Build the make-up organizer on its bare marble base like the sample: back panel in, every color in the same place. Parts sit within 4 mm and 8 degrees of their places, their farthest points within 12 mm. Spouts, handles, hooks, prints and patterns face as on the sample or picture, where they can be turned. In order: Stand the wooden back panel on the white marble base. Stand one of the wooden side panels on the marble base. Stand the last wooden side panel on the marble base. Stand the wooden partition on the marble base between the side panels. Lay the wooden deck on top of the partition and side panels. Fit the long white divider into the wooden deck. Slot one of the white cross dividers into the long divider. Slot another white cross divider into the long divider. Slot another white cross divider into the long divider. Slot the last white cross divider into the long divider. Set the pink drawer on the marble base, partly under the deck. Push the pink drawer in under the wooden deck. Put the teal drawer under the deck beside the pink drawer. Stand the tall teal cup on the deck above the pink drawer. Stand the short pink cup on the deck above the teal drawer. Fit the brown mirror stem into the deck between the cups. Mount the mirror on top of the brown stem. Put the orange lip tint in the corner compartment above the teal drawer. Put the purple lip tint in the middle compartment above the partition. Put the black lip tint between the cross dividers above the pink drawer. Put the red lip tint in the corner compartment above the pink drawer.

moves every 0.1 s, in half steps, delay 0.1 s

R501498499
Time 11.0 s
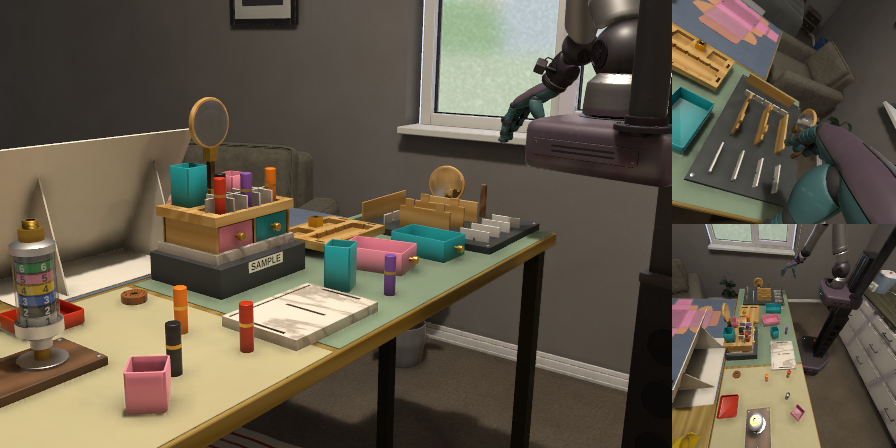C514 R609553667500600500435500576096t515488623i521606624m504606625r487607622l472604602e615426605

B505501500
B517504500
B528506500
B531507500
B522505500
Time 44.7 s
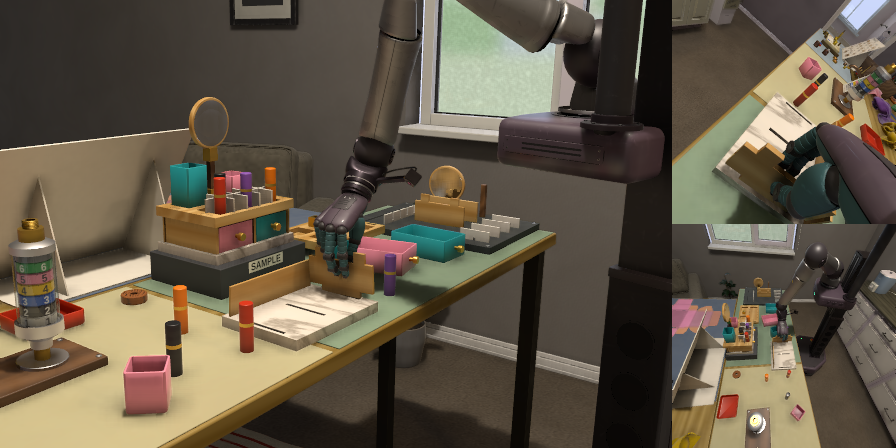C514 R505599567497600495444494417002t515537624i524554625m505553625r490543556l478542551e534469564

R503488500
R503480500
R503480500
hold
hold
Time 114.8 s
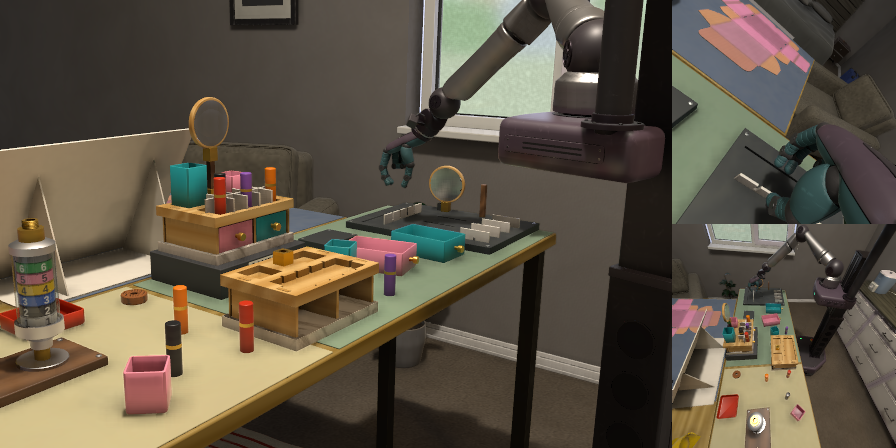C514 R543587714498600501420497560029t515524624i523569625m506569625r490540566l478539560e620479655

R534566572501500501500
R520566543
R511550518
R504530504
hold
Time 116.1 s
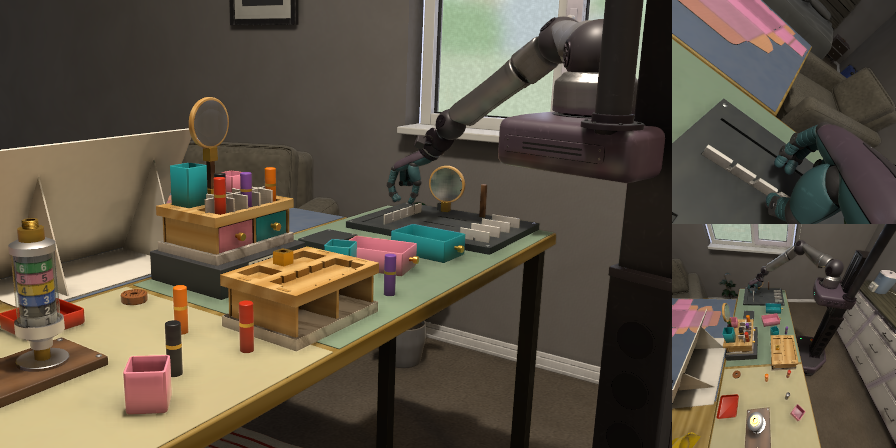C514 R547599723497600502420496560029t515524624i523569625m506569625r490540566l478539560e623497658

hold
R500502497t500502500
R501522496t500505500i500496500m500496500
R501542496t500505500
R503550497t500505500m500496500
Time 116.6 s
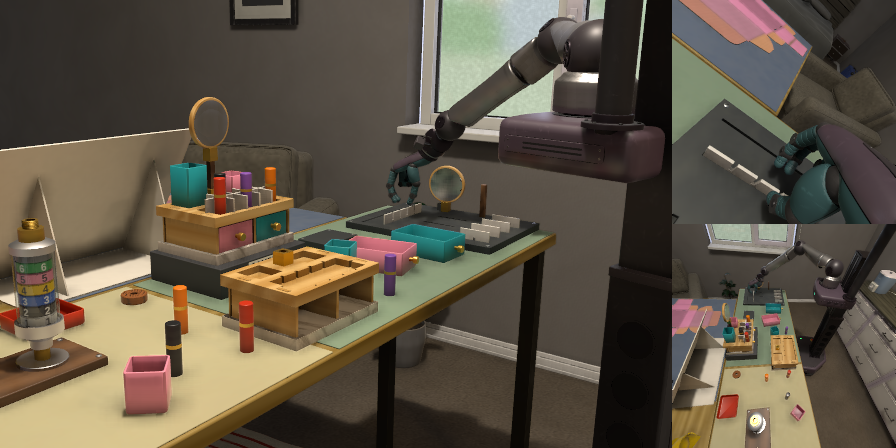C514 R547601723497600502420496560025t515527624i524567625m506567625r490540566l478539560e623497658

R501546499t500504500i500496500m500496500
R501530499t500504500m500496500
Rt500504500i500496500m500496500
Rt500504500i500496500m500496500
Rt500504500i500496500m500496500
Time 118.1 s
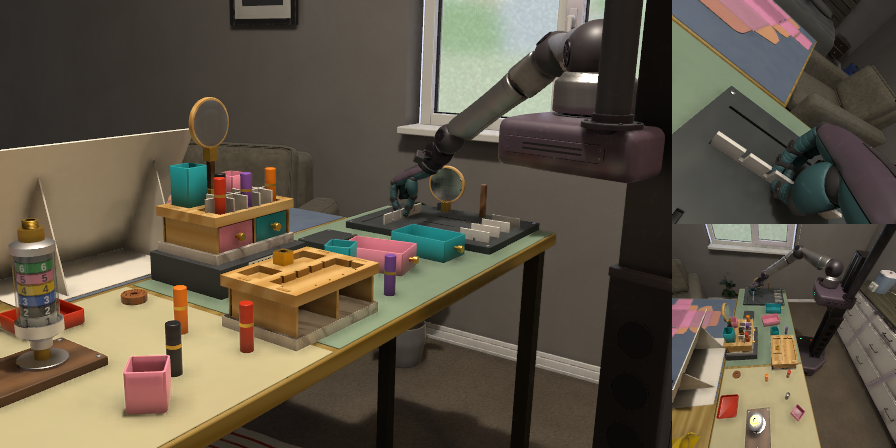C514 R547608723497600502420496560000t515540624i523555625m506555625r490540563l479539557e623504658

R500464497r500500497
R500458497r500500497l500500498
R501468499i499493497r500500497l500500498
hold
Rr500501497l500501498
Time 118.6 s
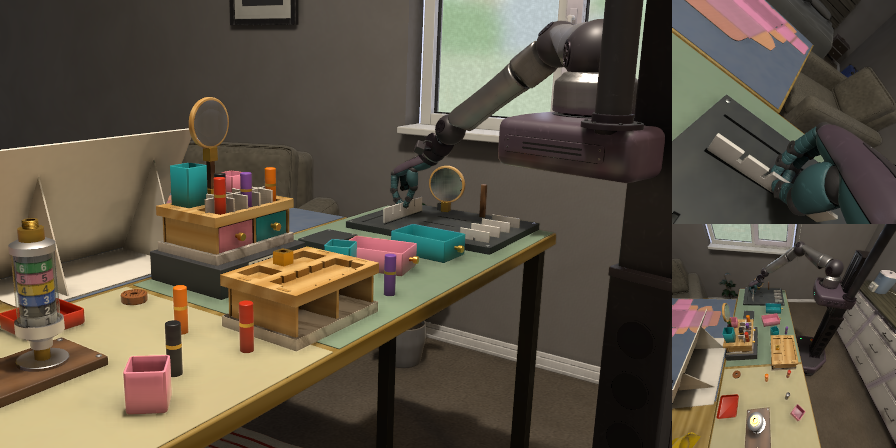C514 R547602723497600502420496560000t515540624i523555625m506555625r490540559l479539554e623499658

R500496497
hold
Rr500501499l500501499
R498486493
R497462486
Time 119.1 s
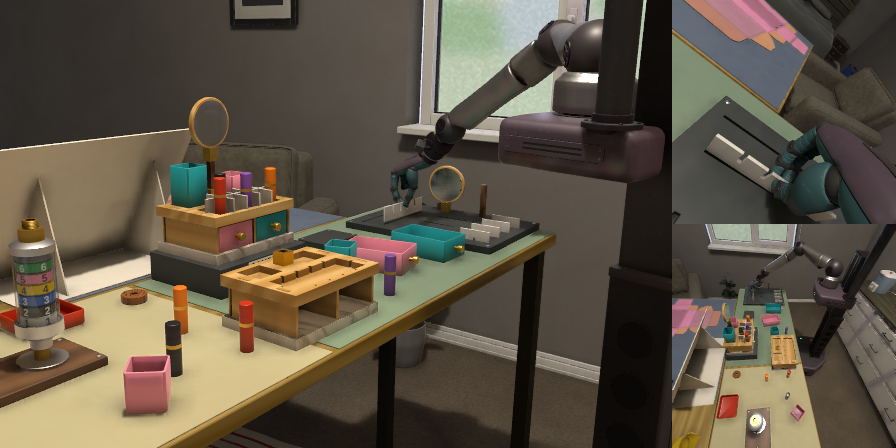C514 R547601723497600502420496560000t515540624i523555625m506555625r490541557l478541552e623498658

R489442462r499501499l500501499
R480432433
R471436399
R465446378
R462458367
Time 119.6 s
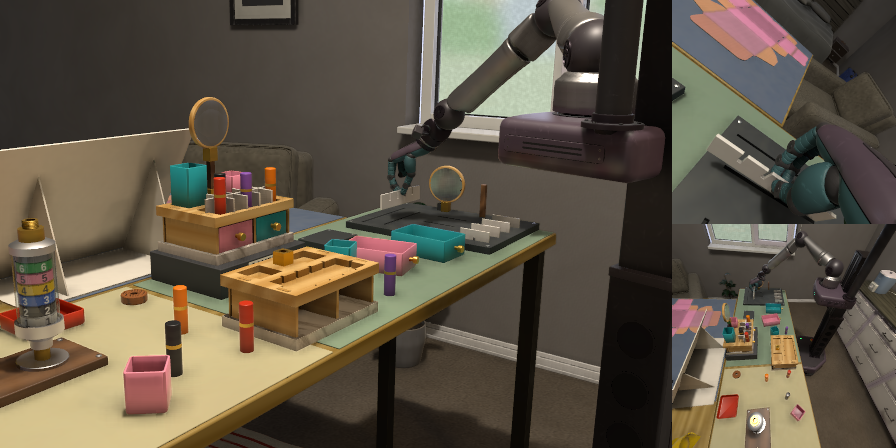C514 R542590709497600502420496560000t515540624i523555625m506555625r490542556l478542551e617477655

R461466363
R462474361500502500500
R462478361
R463480360
R462480361
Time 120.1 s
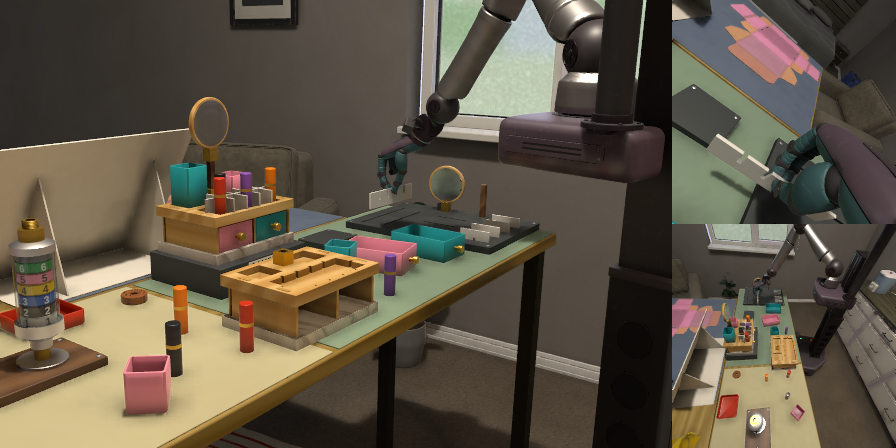C514 R534584681497600502420496560000t515540624i523555625m506555625r490542556l478542551e594456642

R463482360
R461484360
R461484360t501512496m500492496r500501500
R461484360503500500500
R463484360
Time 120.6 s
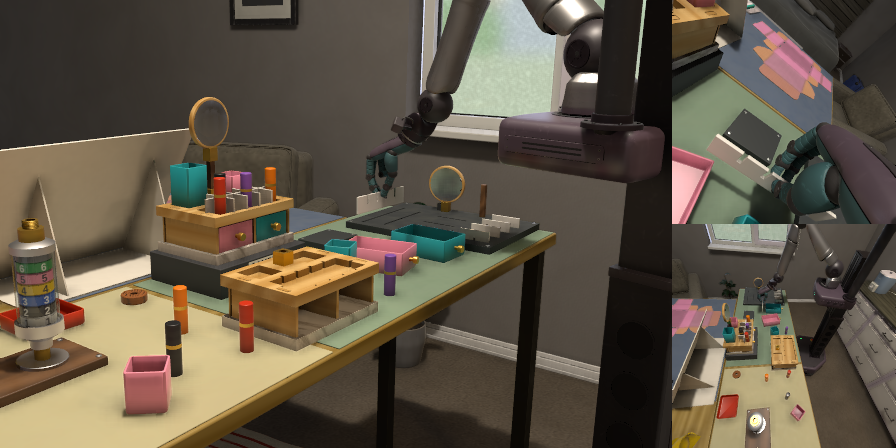C514 R526581653497600503420496560000t515540624i523555625m507554625r490542556l478542551e574447625

R462482359
R461484360
R462484361
R462484361
R463484360
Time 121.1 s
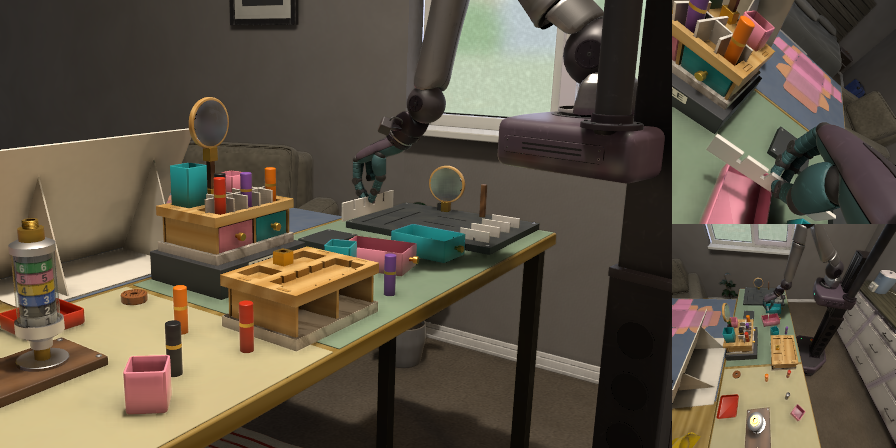C514 R517578624497600504420495560000t515540624i523555625m507554625r490543556l478542551e560442602

R462482359
R462482359501500501500
R462484361
R462484361
R462484361
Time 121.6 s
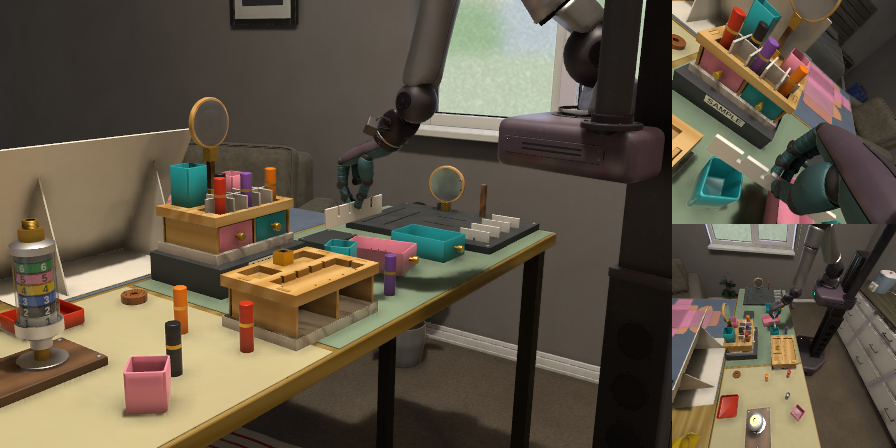C514 R509575598496600505420494560000t515540624i523555625m507554625r490543556l478542551e555440582

R462484359
R463486360e506502405
R462488359
R463494360
R463502360
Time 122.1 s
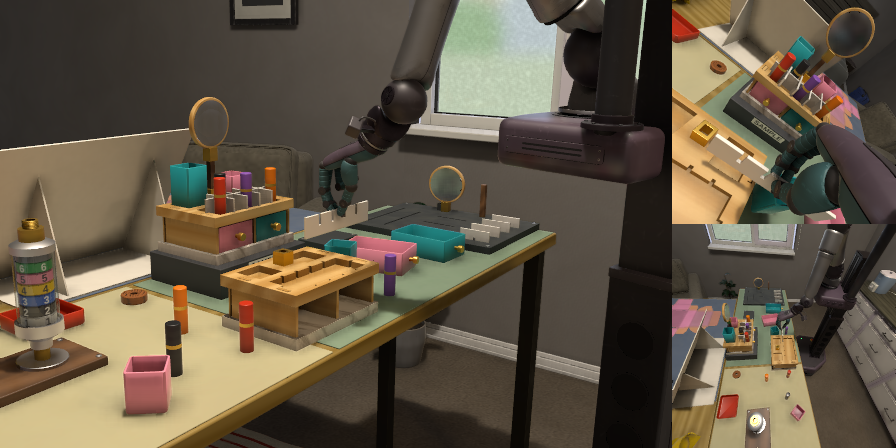C514 R501573570496600505420494560000t515540624i523555625m507554625r490543556l478542551e555439561

R465516367
R468534378
R475548406
R485556440
R495548470500500503500
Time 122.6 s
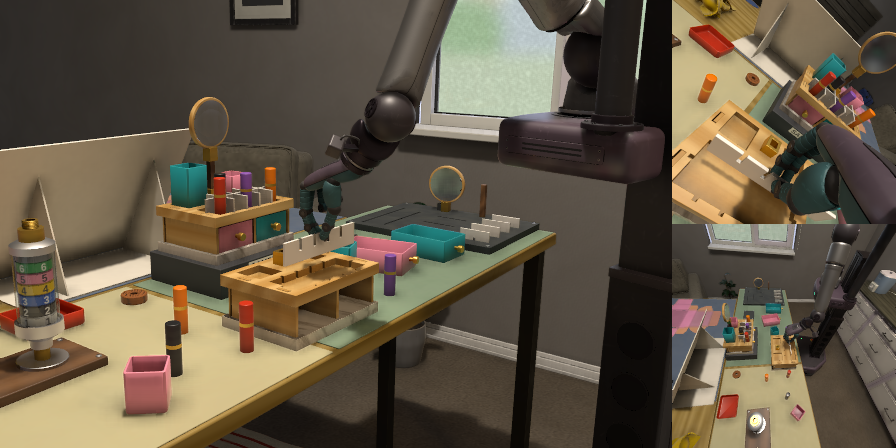C514 R494578545496600505420494560000t515540624i523555625m507554625r490543556l478542551e551446549

R500530489
hold
hold
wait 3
R503500503
R504500504
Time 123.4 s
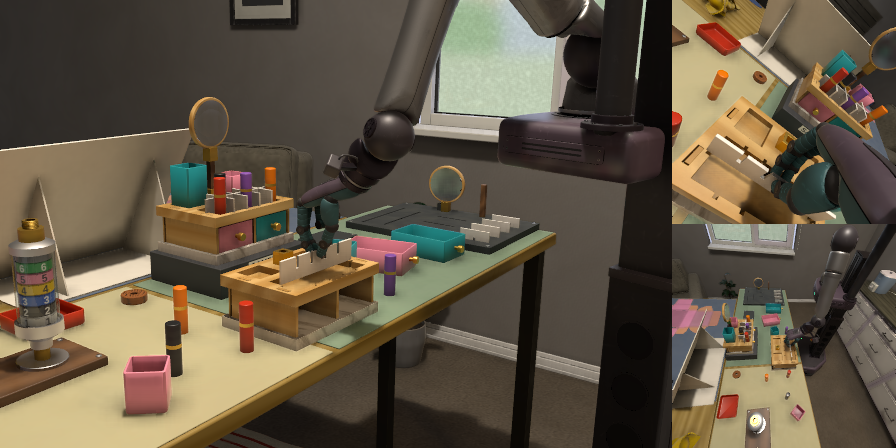C514 R493583543495600505420493560000t515540624i523555625m507554625r490543556l478542551e548452545

hold
hold
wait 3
R504498501497498497500
R504500501496498499500
hold
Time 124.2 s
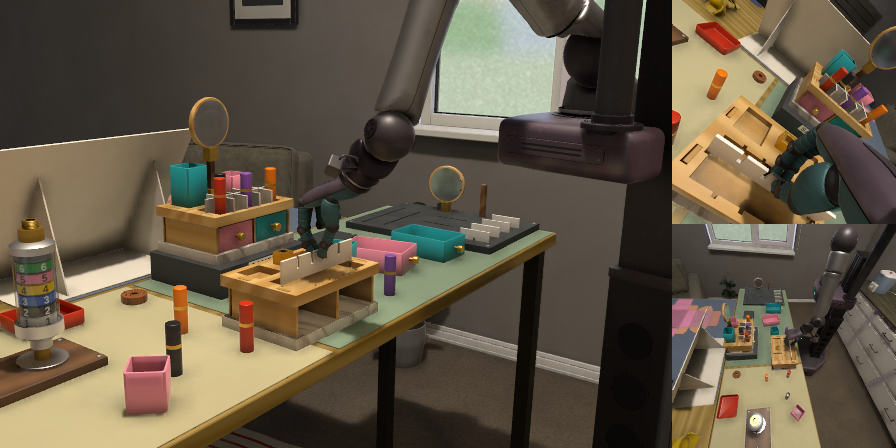C514 R493584543496600504420494560000t515540624i523555625m507554625r490543556l478542551e548452546

R504504501
R501504501i499494498m499492495
R501508501
R501508501
R503512500
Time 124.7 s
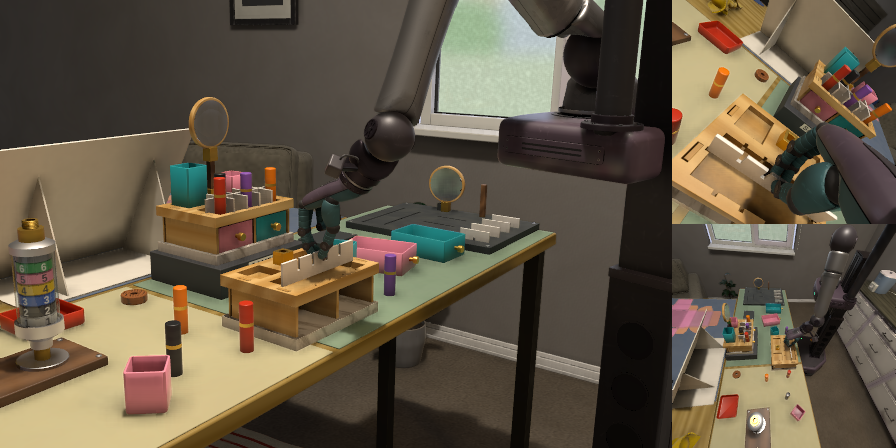C514 R493585543496600503420495560000t515540624i524555625m507554625r490543556l478542551e547453546

R503512500
R504514501
R503514503
R503512503
hold
